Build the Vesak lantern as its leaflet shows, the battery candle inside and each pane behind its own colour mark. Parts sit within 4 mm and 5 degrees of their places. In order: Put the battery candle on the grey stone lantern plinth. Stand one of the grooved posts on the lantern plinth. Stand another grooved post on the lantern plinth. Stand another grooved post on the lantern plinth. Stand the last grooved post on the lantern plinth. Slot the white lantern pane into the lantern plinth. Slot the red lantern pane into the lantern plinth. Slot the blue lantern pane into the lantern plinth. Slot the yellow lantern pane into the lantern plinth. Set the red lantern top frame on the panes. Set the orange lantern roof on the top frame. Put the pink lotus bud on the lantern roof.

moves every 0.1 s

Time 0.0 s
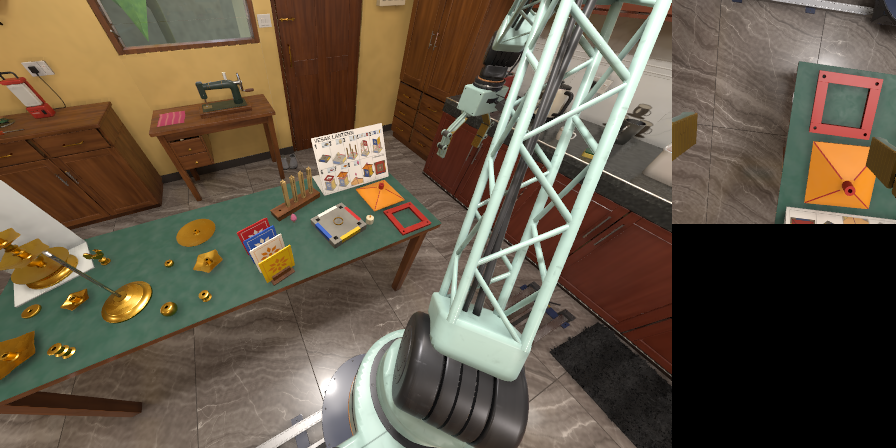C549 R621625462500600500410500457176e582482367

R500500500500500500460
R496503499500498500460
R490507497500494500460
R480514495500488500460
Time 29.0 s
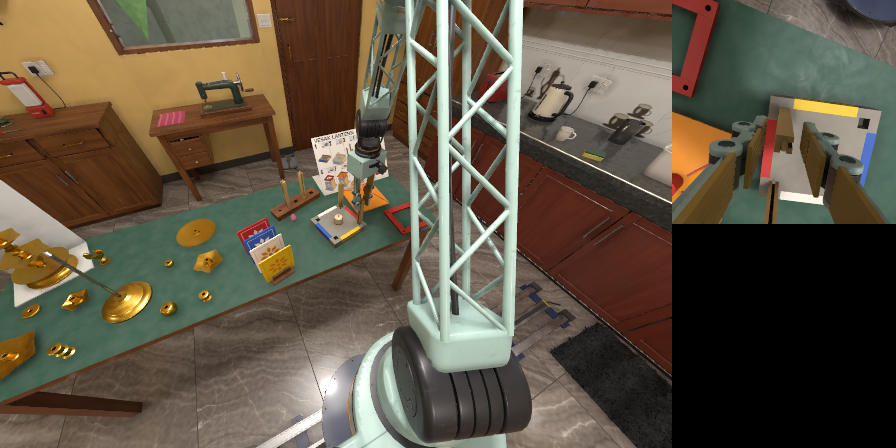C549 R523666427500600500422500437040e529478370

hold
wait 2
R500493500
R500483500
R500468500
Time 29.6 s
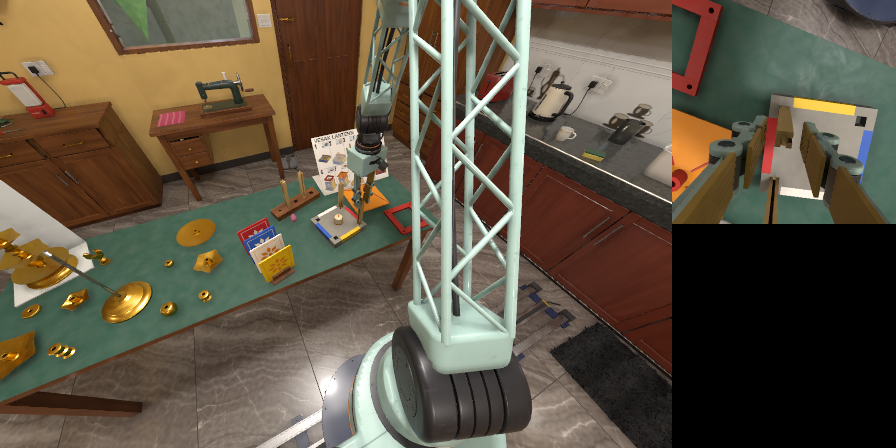C549 R523661427500600500422500437040e529476367

R500459500500500500504
R498458501
R493464504
R481477514
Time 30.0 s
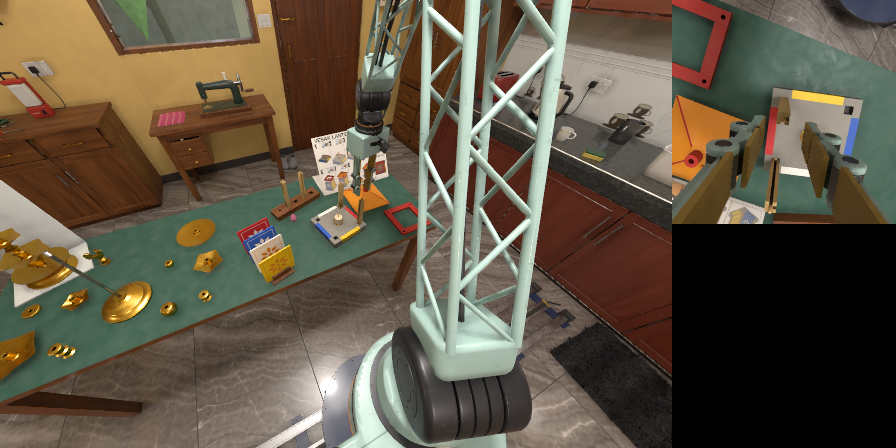C549 R521644428500600501422501437044e530467355

R468487523499499500500
R459497528499498500500
R457501529499498500500
R456503530500498501500
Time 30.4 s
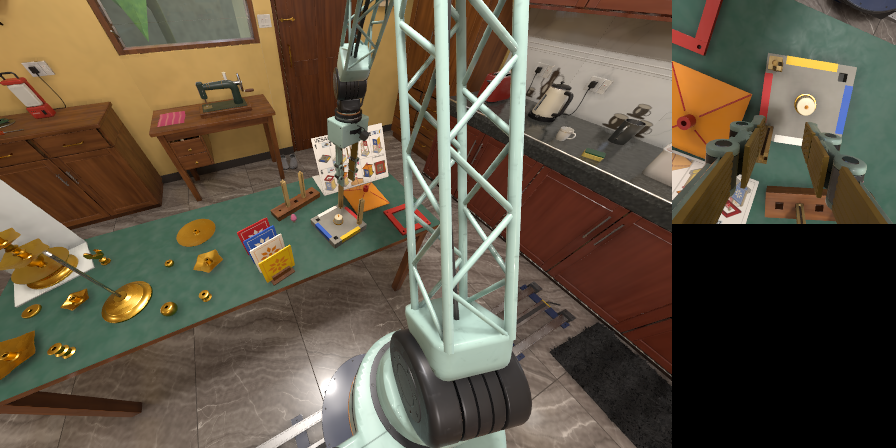C549 R504642440501600499424500436044e521471360

R456504531501498501500
R457502530501498501500
R456502531501498501500
R456504531
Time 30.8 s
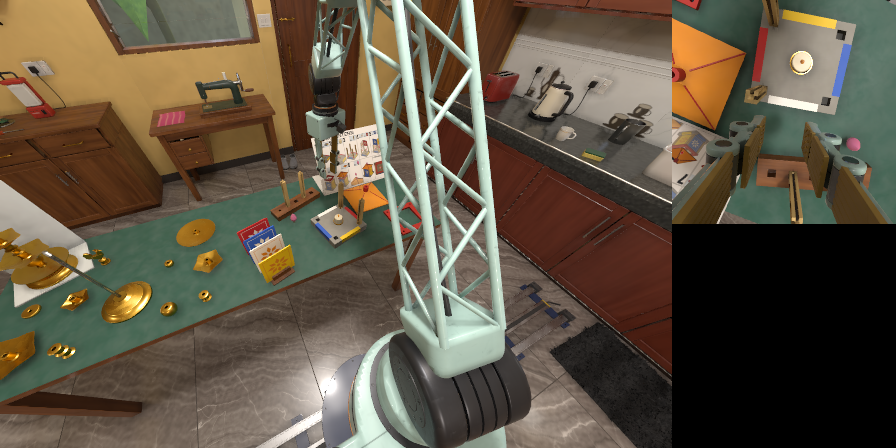C549 R485642453501600499425500434044e510479367

R456503530501498502500
R456503530502498502500
R456503530502498502500
R457504530502498501500
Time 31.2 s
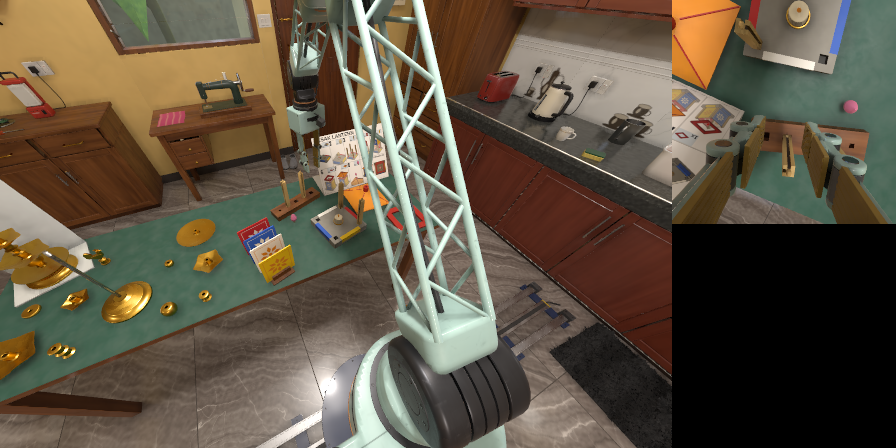C549 R466643466501600499427500432044e500489375

R459504529
R466507523502499502500
R475510517
R487513509501499502500
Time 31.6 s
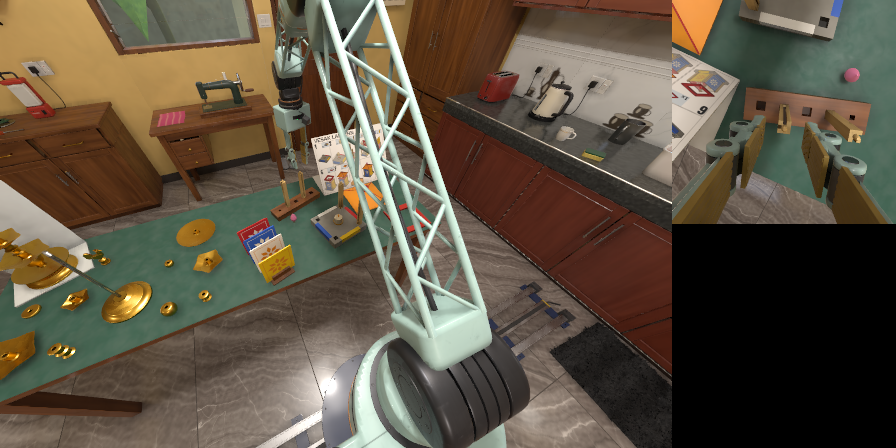C549 R452646474501600499428500431044e491500382

R496512504
R501508500
hold
R500500500
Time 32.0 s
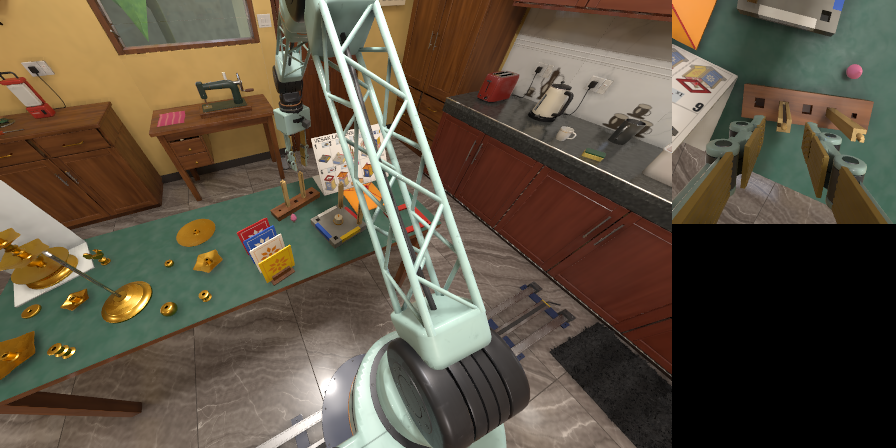C549 R452649475500600499428499430044e491502383

R500500500501500500500
hold
R500500500
R500501501
